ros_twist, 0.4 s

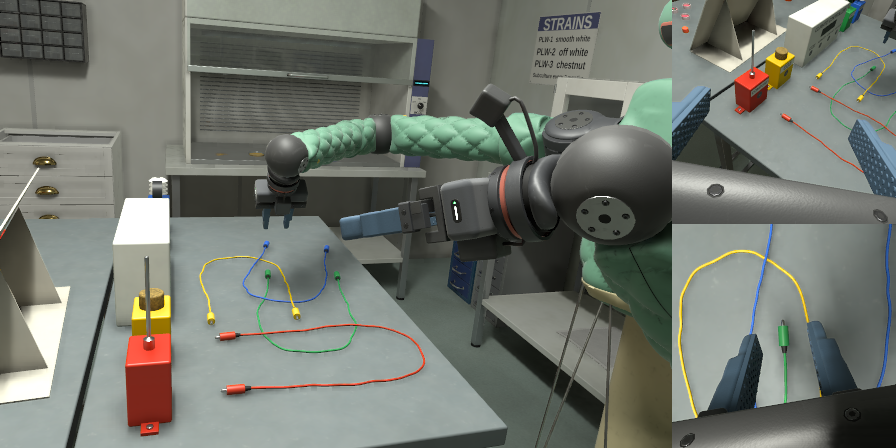R 601 -643 144, -20 -49 -85, -94 35 2, 37. L 860 25 363, 20 -91 -37, -98 -19 -7, 110. Camera 1222 411 512, -58 -77 -28, -81 58 7

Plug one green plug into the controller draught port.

right_twist: {linear: {x: 0.022, y: -0.013, z: -0.138}, angular: {x: -0.27, y: 0.08, z: -0.28}}
right_gripper: {position: 0.037}
left_twist: {linear: {x: 0.002, y: 0.000, z: -0.002}, angular: {x: 0.00, y: 0.00, z: 0.00}}
left_gripper: {position: 0.110}
